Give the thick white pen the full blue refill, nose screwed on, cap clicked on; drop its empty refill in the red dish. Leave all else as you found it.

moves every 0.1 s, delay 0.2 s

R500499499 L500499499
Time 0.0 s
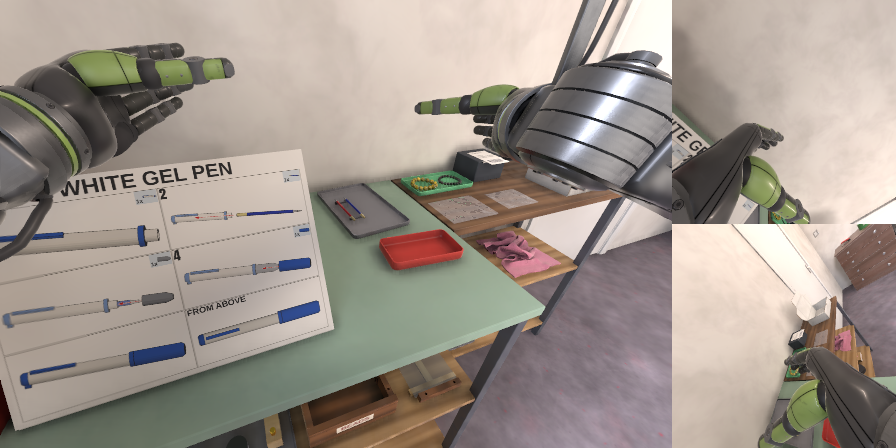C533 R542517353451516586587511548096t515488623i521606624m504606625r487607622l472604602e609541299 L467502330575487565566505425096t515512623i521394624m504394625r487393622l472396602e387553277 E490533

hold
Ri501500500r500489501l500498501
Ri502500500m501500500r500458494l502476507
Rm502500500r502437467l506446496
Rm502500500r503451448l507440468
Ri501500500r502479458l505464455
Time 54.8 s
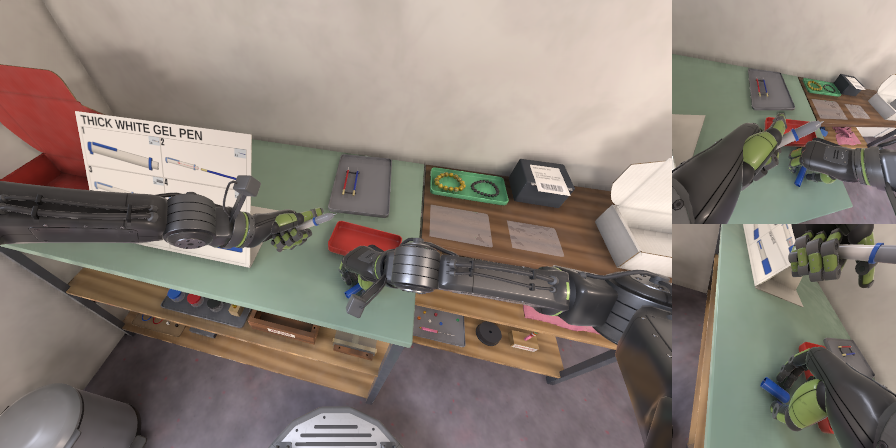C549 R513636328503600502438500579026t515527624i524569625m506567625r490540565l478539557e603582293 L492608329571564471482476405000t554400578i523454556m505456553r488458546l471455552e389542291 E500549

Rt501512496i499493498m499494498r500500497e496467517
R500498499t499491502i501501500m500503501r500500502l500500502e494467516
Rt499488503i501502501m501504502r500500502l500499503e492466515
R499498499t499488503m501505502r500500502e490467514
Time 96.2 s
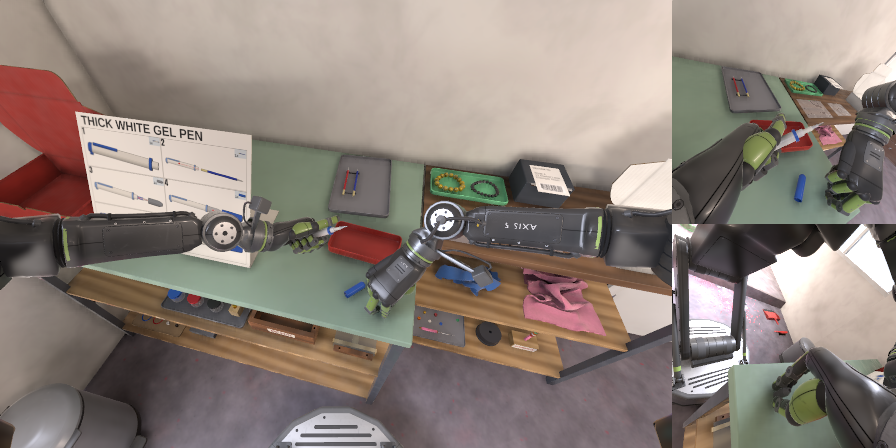C549 R526635315491600500420493441015t515530624i525557627m506562625r490543557l478541552e607561296 L499620337573559465465489407000t554400578i523454556m505456552r487458547l471458546e395559297 E500549

R501484499i499504500m500499500l500499503 L505497507508500504500
R506477500r500500502l500500503 L504498512511499507500
R514470500m500499500l500500502 L503499519515498509500i500499500m500499501r500499501l500500501e551449519
R524471499r500500502 L503503521517498511500m500499500e537478512
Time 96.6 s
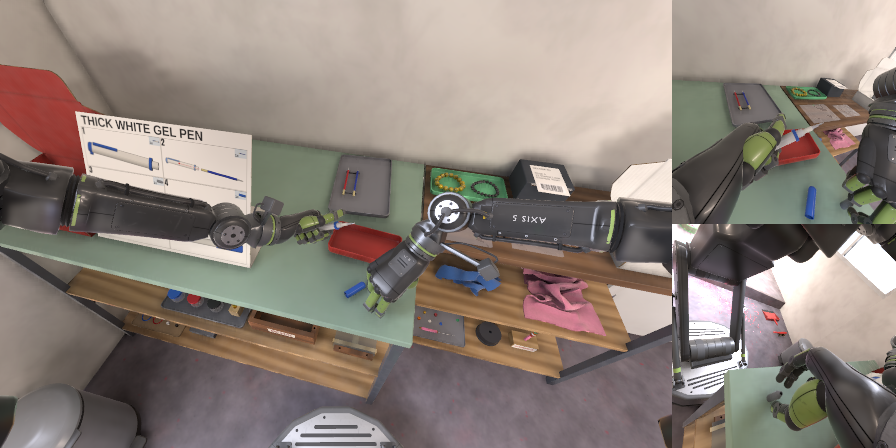C549 R527628315491600501420493441025t515527624i524567626m506566625r490541561l478540557e610558295 L501619342568568474466499406000t554400578i523454556m505456553r488458547l471457545e409538306 E500549

R530476498r500500502l501500501 L504507520516498511500e525495509
R527481499r500500502l501500501 L504509520516498510500m500499500l500500501e522503509
R520486499 L505512519516498510500i500499499m500499499e520509509
R510492499r500499501 L505514519517498510500i500499500m500499501r500499500l500500501e520512509
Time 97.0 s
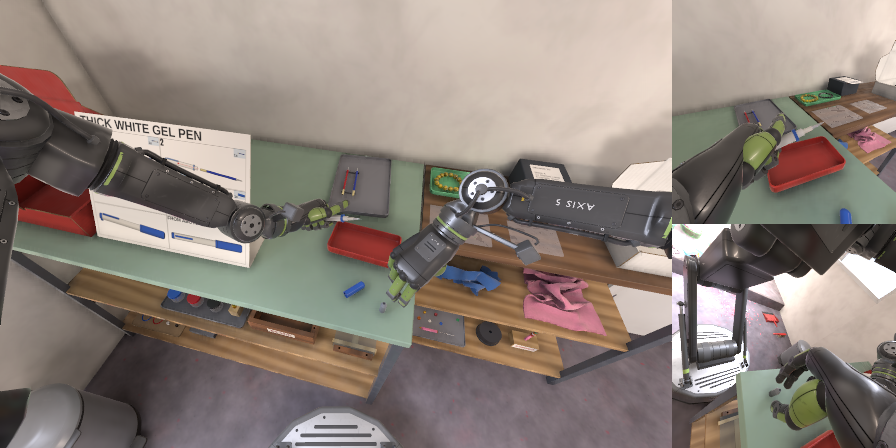C549 R538617315491600501420493441024t515527624i524566626m506566625r490541564l479539559e617553288 L502622352557582494467517407000t554400578i523454557m505456553r488458548l471458547e421532310 E500549

R503497500r500499501l500500501 L505515519517499509500r500499501l500500501e521516509
L505515518515499509500m500499500e520518508
Rr500500501 L505514516514499508500m500499501l500500501e516517506
L504511512512499507500r500499501e514516505
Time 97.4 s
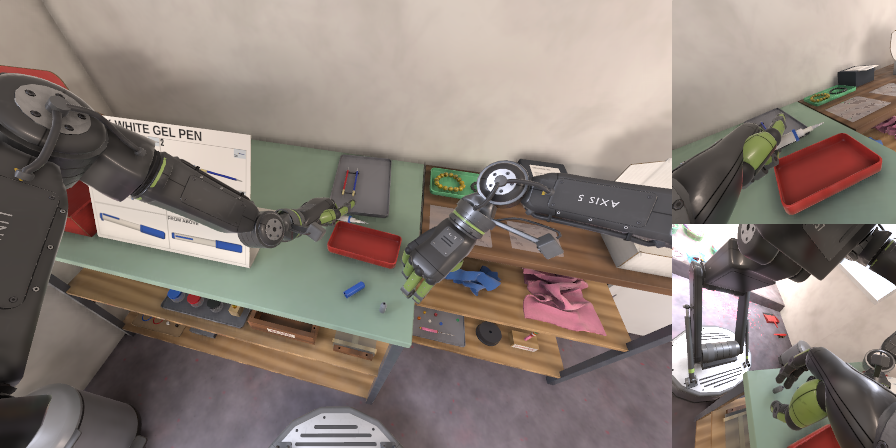C549 R541615315491600501420493441024t515527624i524566626m506566625r490540566l479539560e618552285 L504629361545588515465533412000t554400578i523454557m505456554r488458550l471457548e429538313 E500549

L502509509509499505500i500499499m500499499r500500499e509513503
L501504505505499503500i500499500m500499501r500500501l500500501e506509502
Le503504501
Li500499498m500498498r500499496l500499496
